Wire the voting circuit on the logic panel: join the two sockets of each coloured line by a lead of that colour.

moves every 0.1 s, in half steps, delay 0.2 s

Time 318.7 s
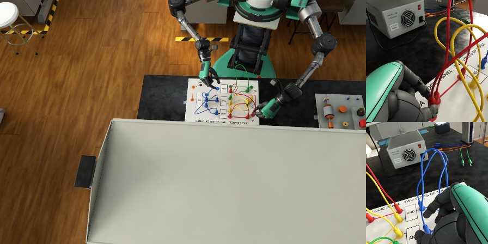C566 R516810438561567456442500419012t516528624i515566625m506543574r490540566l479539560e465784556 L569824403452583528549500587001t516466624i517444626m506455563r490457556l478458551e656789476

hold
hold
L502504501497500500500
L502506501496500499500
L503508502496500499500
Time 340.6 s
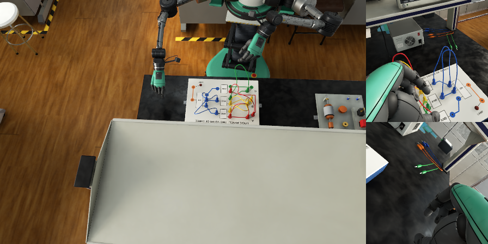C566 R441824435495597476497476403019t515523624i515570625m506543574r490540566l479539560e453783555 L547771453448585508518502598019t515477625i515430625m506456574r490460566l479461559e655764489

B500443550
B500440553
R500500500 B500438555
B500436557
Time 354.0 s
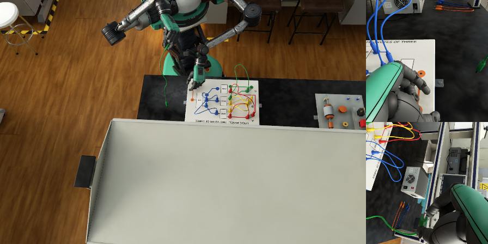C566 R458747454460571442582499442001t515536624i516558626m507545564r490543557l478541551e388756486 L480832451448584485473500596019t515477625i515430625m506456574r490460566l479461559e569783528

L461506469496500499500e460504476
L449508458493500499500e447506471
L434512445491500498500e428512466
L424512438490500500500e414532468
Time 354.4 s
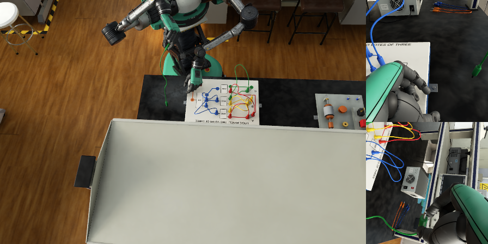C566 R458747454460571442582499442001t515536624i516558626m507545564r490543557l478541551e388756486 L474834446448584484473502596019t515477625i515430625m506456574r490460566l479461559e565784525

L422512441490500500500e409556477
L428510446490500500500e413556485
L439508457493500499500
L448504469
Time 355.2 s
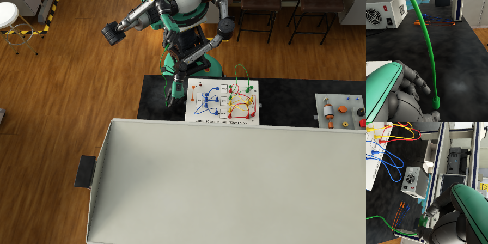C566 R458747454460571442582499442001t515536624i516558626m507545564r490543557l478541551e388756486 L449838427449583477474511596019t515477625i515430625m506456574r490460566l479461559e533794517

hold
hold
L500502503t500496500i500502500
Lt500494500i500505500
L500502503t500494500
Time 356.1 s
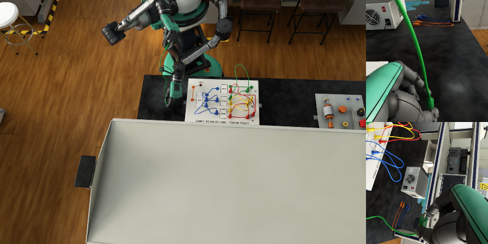C566 R458747454460571442582499442001t515536624i516558626m507545564r490543557l478541551e388756486 L448838427449583476473511596010t515470625i515435625m506456574r490460566l479461559e531795517

Lt500495500i501505500
Lt500495500i501505500
Lt500497499i501504499
Lt500490496i501510496m500500498r500500498l500499499
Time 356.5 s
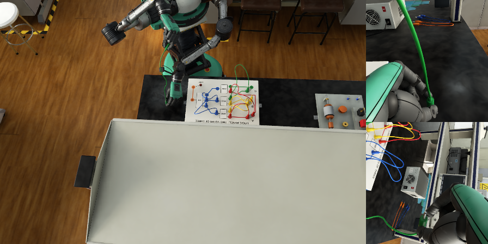C566 R458747454460571442582499442001t515536624i516558626m507545564r490543557l478541551e388756486 L448838427449583476473511596003t515466625i516440626m506456574r490460566l479461559e531795517

Lt501484494i502516494m500500497r500500497l500500497
Lt502483493i503516493m500500497
Lt502483494i503516494m500500497r500500497l501500497
Lm500500497r500500497
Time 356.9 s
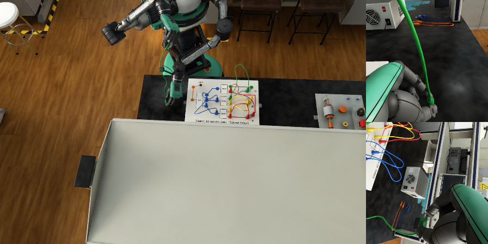C566 R458747454460571442582499442001t515536624i516558626m507545564r490543557l478541551e388756486 L448838427449583476473511596000t515464624i516442625m506456573r491460564l479461558e531795517

Lm500500497l501499498
R500498497 L500496500m500500497r499500497l500500498
R498502483503496500500 L499486502
R493506464507490501500 L502472501m500500497r500499497l500500498
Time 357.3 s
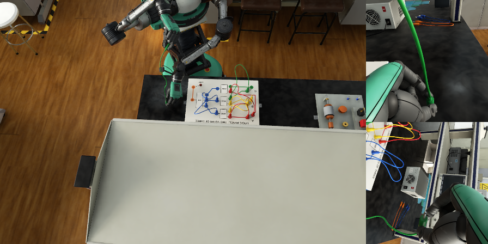C566 R458747454460571442582499442001t515536624i516558626m507545564r490543557l478541551e388756486 L448838427449583476473511596000t515464624i517442625m506456569r491460561l479461555e531795517

R488510437512482501500 L508458503501502498500
R486512415513474503500 L518446506502502497500m500500497r500499498l500499498e522466497
R484516398515466504500t501511497i502490497 L537436511503504492500e540456498
R485516396513460503500t501513496i502488496 L555432518504506488500e554454502
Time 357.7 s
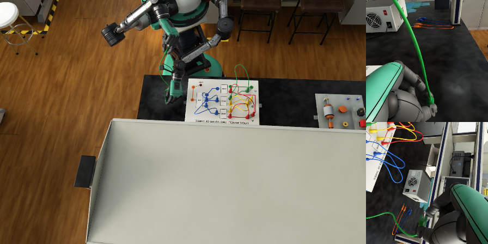C566 R457748447464573443586502448001t515536624i516558626m507545564r490543557l478541551e387759486 L448833428449583476474511596000t515464624i517442625m506456566r490459558l479460553e532793517

R490514416506456502500t501514495i502486495m500500499r500500499 L567430522504508485500m500499498r500499499l500499499e562456505
R496508441500454500500t501516495i502485495 L569424522505510484500e560448511
R502510456494454495500t502517494i503483494 L570422524505510484500e556430516
R507518459492456491500t502519493i503481493 L570420524505510484500t503484494r499499500l500499500e552428521
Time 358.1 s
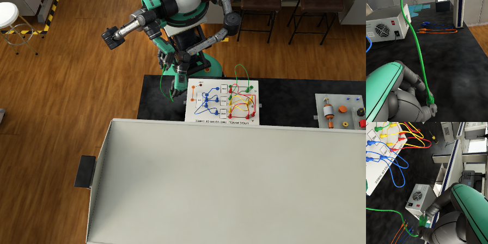C566 R455751427478578441596508474000t515536624i516558626m507545563r490543556l478541551e385764485 L459819431455587480478511597000t515464624i517442625m507456563r490459556l478459551e543783517

R515542468491458485500 L570424524505508484500e548444523
R529564482492462484500t502516494i503484494 L571424523507508485500e544458522
R545582517490470487500t502517494i503482494e462536526 L571424523507510485500e540458524
R555590553486476492500t502516494i503484494 L571424523505510484500
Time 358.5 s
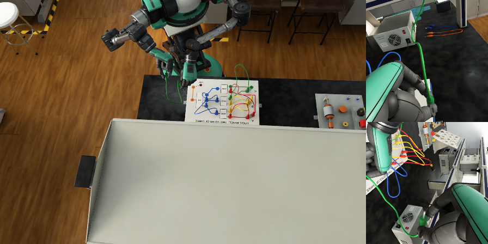C566 R457756418502575434600502505000t515537624i516558626m507545563r490543556l478541551e383769486 L474803436464592485485510598000t516464624i517442625m507455562r490458556l478458551e554770521

R559588574485478493500t502517494i503482493 L569420526505508484500
R559592580487478494500t502518493i503481492 L569422526505508484500
R560594575488478496500i503481493 L568424523505510484500
R561596574488480496500 L569426522507510485500
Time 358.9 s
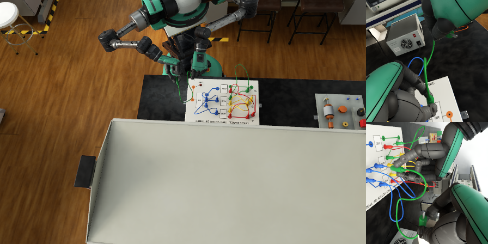C566 R469773425520568430597496524000t515537624i516558626m507545563r490543556l478541551e375776492 L489788441474596490492508599000t516464624i517442625m507455562r490457556l478458551e561762526

R561594574488480496500t502516494i503484494 L569426522507508485500
R559592574487478494500t502510497i502489496 L568424523505508484500
R559592574487478494500t502509497i502491497 L567426525504508485500
R557590573488480496500t502511497i502489497 L564430522504508485500
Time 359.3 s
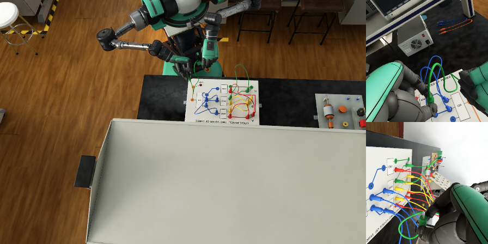C566 R482793441532561428592497538000t515537624i516558626m507545563r490543556l478541551e371780497 L504772446485599496500504600000t516464624i517442625m507455562r490457556l478458551e566756531

R555582566488482496500t501509497i501490497 L555440518503506487500
R547570557491484495500 L544450515503506490500
R535554543492488497500m500500501e516514482 L534462512503504492500
R523536529494492498500 L524472509502502494500
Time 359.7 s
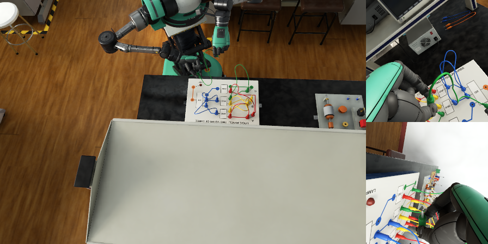C566 R494811455544553428586498551001t515536624i516559626m507545563r490543556l478541551e372784495 L517758451495600499505502600000t516464624i516442625m507455562r490457556l478458551e567750535

R513518516 L512486504
R503508505500498500500
R500500500
hold
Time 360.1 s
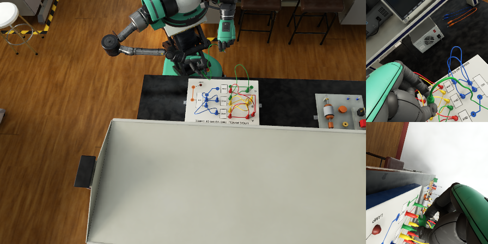C566 R500820462550549428582499557001t515536624i516558626m507545563r490543556l478541551e375787492 L523752453499600500508500600000t516464624i516442625m507455562r490457556l478458551e567747536

hold
hold
Rt501507498i501493498r500500501 Li502517493
Rt500503499i500498499r500500501
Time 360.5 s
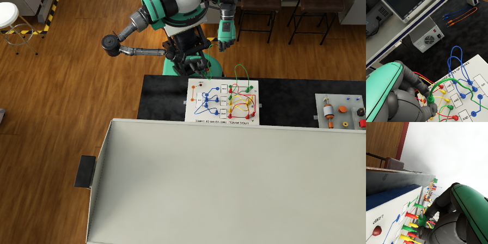C566 R500820462550549429582499557001t515536624i516558626m507545563r490543556l478541551e375787492 L523752453499600500508500600000t516464624i516442625m507455562r490457556l478458551e567747536

Rt500499500i500501500r500500499
Rt500499500i500501500r500500499
Rt500498500i500502500
Rt500494500i499506500m500499503r500498502l500499502
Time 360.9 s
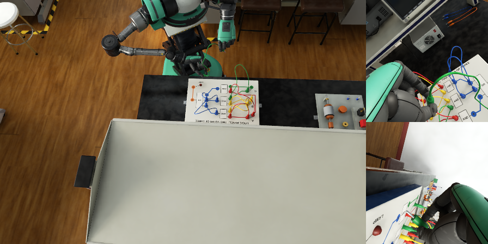C566 R500820462550549429582499557002t515535624i516559626m507545564r490543556l478541551e375787492 L523752453499600500508500600000t516464624i516442625m507455562r490457556l478458551e567747536

Rt500493500i499507499m500498504r500498506l500499503
Rt500495500m500499507r500500505
Ri500502500r500499503l501499505
Rm500500504r500500502
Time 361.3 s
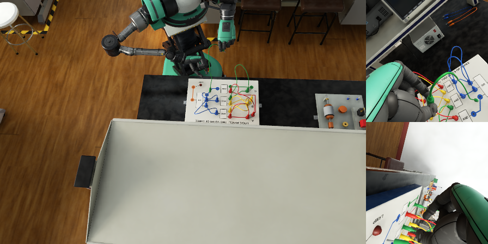C566 R500820462550549429582499557010t515529624i515565626m507543567r490541560l478540553e375787492 L523752453499600500508500600000t516464624i516442625m507455562r490457556l478458551e567747536

R499496502i500499500l501499504
R496478499m499500502r500500502l500500502
R489460491503502500500m499500502r500500502l500500502
R467466461516510500500
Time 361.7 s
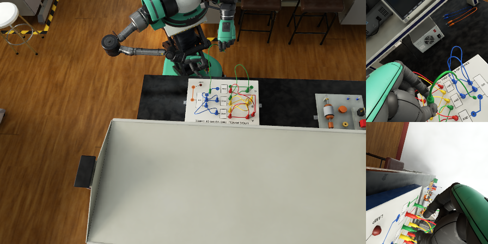C566 R500819462550549429582499557011t515528624i515566626m507543572r490541563l479539558e375786492 L523752453499600501508500600000t516464624i516442625m507455562r490457556l478458551e567747536

R448484431528520497500m500501501r500500502
R454498433537528496500m500501501 Lt501484495
R470504454541530494500t500497500i500502500r500499501
R484506475543532493500t500495500i500504500
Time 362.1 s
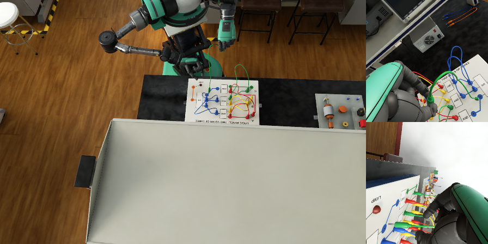C566 R492814453544558431587490548012t515528624i515566625m506543573r490541565l479539560e372783496 L523752453499600500508500600000t516464624i516442625m507455562r490457556l478458551e567747536

R492506484543532493500i500504500
R494506488542532492500
R494508488542532492500
R496506489542532492500
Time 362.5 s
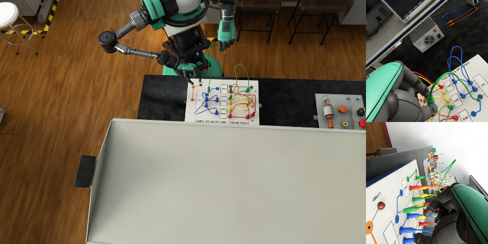C566 R489816448534576444594474522018t515524624i515570625m506544574r490540566l479539560e372783496 L523752453499600500508500600001t516464624i516442625m507455562r490457556l478458551e567747536

R497506490542532492500
R496506492540532491500
R496506492541532489500
R498504493541534489500
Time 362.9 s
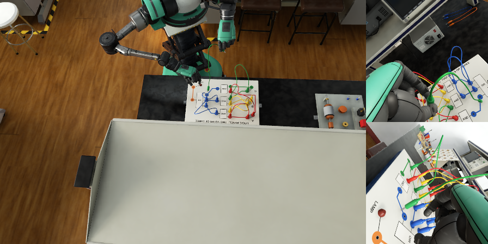C566 R488818446528588462594467491019t515523624i515570626m506544574r490540566l479539560e373784494 L523752453499600500508500600001t516464624i516442625m507455562r490457556l478458551e567747536

R499506494541534489500
R498506496539534490500
R498506496539534490500
R498504496540534488500
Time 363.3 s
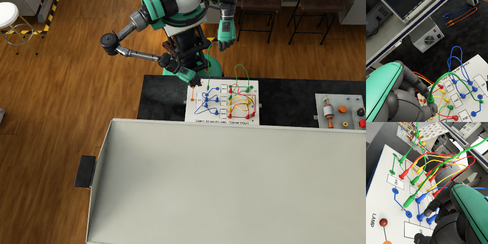C566 R487820445528594483585467459019t515523624i515570626m506544574r490540566l479539560e374784493 L523752453499600500508500600001t516464624i516442625m507455562r490457556l478458551e567747536

R498504496540534488500
R498506499540534488500
R498506499539534490500e502496497
R497508498539534490500
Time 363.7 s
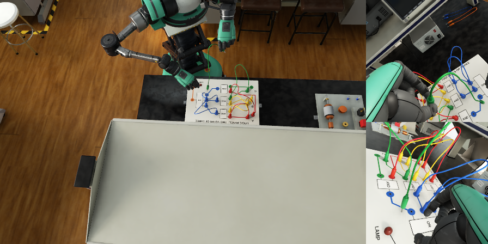C566 R487821445535594503569476431019t515523624i515570626m506544574r490540566l479539560e375785492 L523752453499600500508500600001t516464624i516442625m507455562r490457556l478458551e567747536

R498506496537534488500
R498506499533528490500
R498504499525520494500
R498502499512512497500
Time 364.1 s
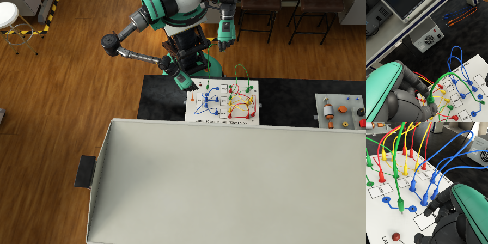C566 R487822445545587518548493413019t515523624i515570626m506544574r490540566l479539560e375784492 L523752453499600500508500600001t516464624i516442625m507455562r490457556l478458551e567747536

hold
R500498500500500500500 Lt500484494i503517493
hold
hold
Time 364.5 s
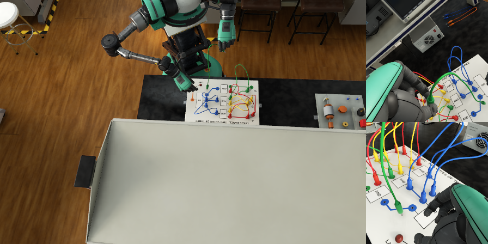C566 R487823445549585522541500409019t515523624i515570626m506544574r490540566l479539560e376785491 L523752453499600500508500600001t516464624i516442625m507455562r490457556l478458551e567747536

hold
hold
hold
hold
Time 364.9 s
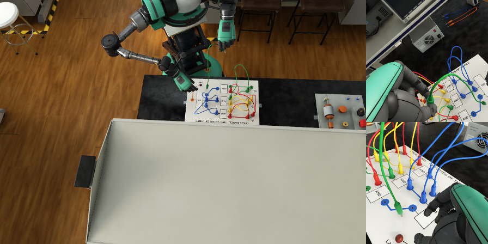C566 R487823445549585522542500409019t515523624i515570626m506544574r490540566l479539560e376785491 L523752453499600500508500600001t515464624i516442625m507455562r490457556l478458551e567747536

hold
hold
R512504501499500502500
R526508500496500502500
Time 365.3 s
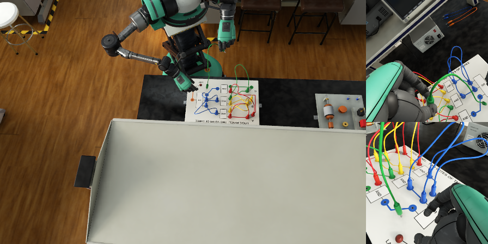C566 R487823445549585522542500409019t515523624i515570626m506544574r490540566l479539560e376785491 L523752453499600500508500600001t515464624i516442625m507455562r490457556l478458551e567747536

R542514498495500503500
R554518496492502504500
R556516503492502504500e543508465
R549510508
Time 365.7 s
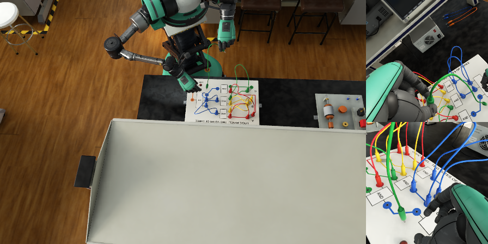C566 R493825444547586520542498409019t515523624i515570626m506544574r490540566l479539560e379786488 L523752453499600500508500600001t515464624i516442625m507455562r490457556l478458551e567747536

R539504513 L499498502
R530502514
R517500511
hold
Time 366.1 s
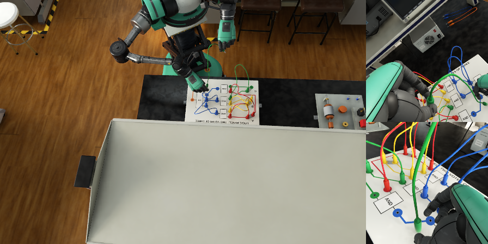C566 R503827446546587517541496409019t515523624i515570626m506544574r490540566l479539560e388788482 L523752453499600500508500600001t515464624i516442625m507455562r490457556l478458551e567747536

hold
hold
Rt500505500i500495500
R496500502
Rt500505500i500495500
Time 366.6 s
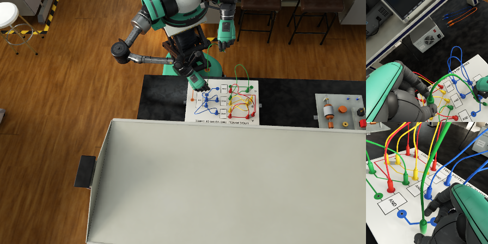C566 R504827447546587517541496409019t515523624i515570626m506544574r490540566l479539560e389788481 L523752453499600500508500600001t515464624i516442625m507455562r490457556l478458551e567747536

R499498502t500504500i500494500
Rt500504500i500494500
Rt500504500i500494500
Rt500504500i501494500
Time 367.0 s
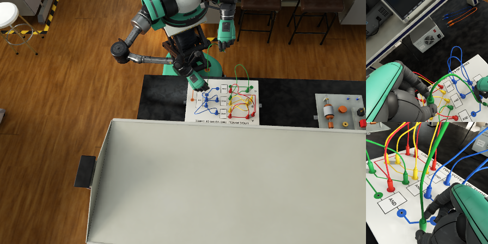C566 R504827447546587517541496409009t515529624i515563626m506544574r490540566l479539560e389788481 L523752453499600500508500600001t515464624i516442625m507455562r490457556l478458551e567747536

Rt500504500i501494500
Rt500502500
R500500500t501506498i501493497m500500499l500500499
Rt502513496i502487495m500500497r500500497l500500497
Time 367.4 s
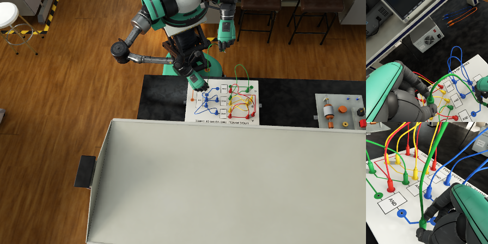C566 R504827447546587517541496409003t515533625i516558626m506544574r490540566l479539560e389788481 L523752453499600500508500600001t515464624i516442625m507455562r490457556l478458551e567747536

Rt502518494i503484493l501500497
Rt502517494m500500497r500500497
Rt502518494i502483493m500500497r500500497l501501498
Rm500500497l500500498
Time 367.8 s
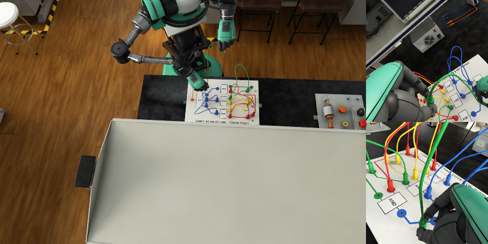C566 R504827447546587517541496409001t515534624i517556626m506544571r490540563l479539557e389788481 L523752453499600500508500600001t515464624i516442625m507455562r490457556l478458551e567747536

Rt503517494m500500497r500500497l500500498
R500498500m500500497r500500497l500500498 L502500501
R500488500 L518508504499500504500
R502476501m500500497r499501498l500501498 L538518507500500510500
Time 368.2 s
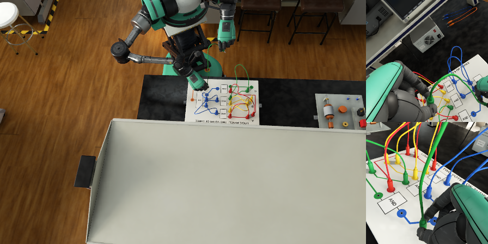C566 R504827447546587517541496409001t514534624i516556625m506544568r491540560l479540555e389788481 L523752453499600500508500600001t515464624i516442625m507455562r490457556l478458551e567747536

R508466506500502500500 L567530509501502518500
R520462510500506497500m500500497r500501498l500501498 L587542512500502523500e571550539
R540474521501514493500 L608556514500502526500
R556488532502522491500 L617566513501502528500
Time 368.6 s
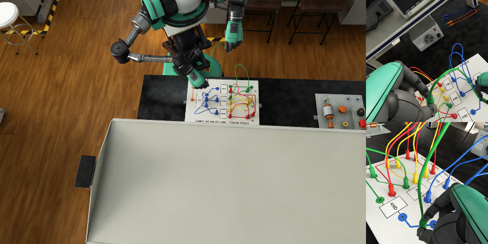C566 R505822447546587517540496408001t515534624i516556625m506544565r490541558l478541552e389787480 L532757454490600500508500600001t515464624i516442625m507455562r490457556l478458551e574752539

R566500539503526490500m500501499r499502499l500501499 L618578512502502530500
R567500540503528487500e565518472 L613586505501502528500
R557502540502530484500e564518477 L599598497500500526500
R546500539502530484500 L584608490501500524500e522564527
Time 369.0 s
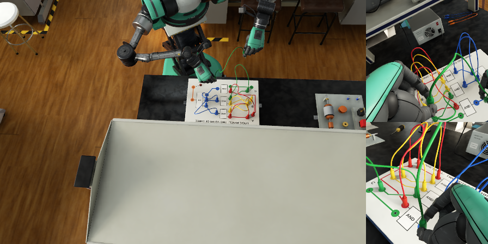C566 R517820454554583510525495403001t515534624i516556625m506545563r490542556l478542551e398789476 L555772457471596501509502600001t515464624i516442625m507455562r490457556l478458551e589767549

R536502536504530485500 L565618480501500524500e510560513
R528502532504530485500 L548622472500500523500e500558500
R522504530502530484500 L535624469500500520500e491558488
R519502528502530484500 L526614470499500517500e485552483
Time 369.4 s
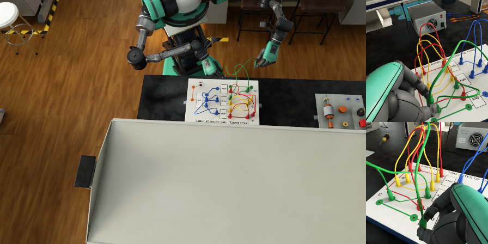C566 R527820461564577499503496400001t515534624i516556625m506545563r490543556l478542551e411793472 L571795454454589502509503600001t515464624i516442625m507455562r490457556l478458551e594781555

R515500527503528487500 L509598479500500510500t502484494e487542487
R511500524503526487500 L493578489501500506500e492536497
R510502520502520491500 L480558497e498528503
R506502512502514494500 L479544501e499522507
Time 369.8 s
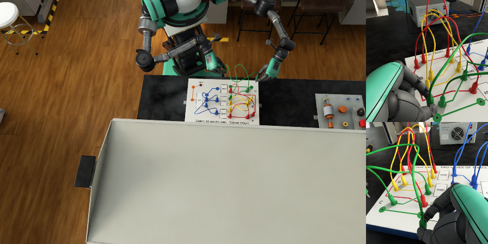C566 R531820466570570486482498402001t515534624i516556625m506545563r490543556l478542551e421798471 L575817449445583502510504599001t515464624i516442625m507455562r490457556l478458551e591791553

R503498505 L486522502e501510506
hold
hold
Rt504517494
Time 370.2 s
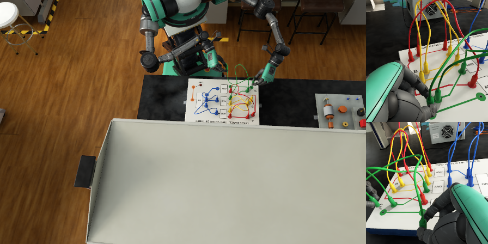C566 R532820468572567481474500404001t515534624i516556625m506545563r490543556l478542551e427800471 L572825449444583502509503599001t516464624i516442625m507455562r490457556l478458551e591796553

hold
hold
hold
hold
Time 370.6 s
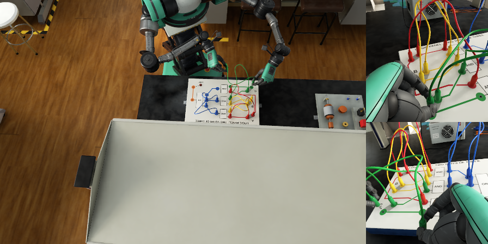C566 R532820468572567481474500404002t515534624i516556625m506545563r490543556l478542551e427800471 L571825449444583502509503599001t516464624i516442625m507455562r490457556l478458551e591796553

L500502500
L500506500
L497508500501500498500
L497508500502500497500
L499508502
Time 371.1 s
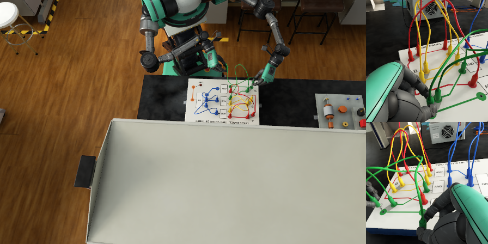C566 R532820468572567481474500403002t515534624i516556625m506545563r490543556l478542551e427800471 L572826449445583502509503599001t516464624i516442625m507455562r490457556l478458551e591796553

L500506500501500498500
L500506500
L500506500
L502508501
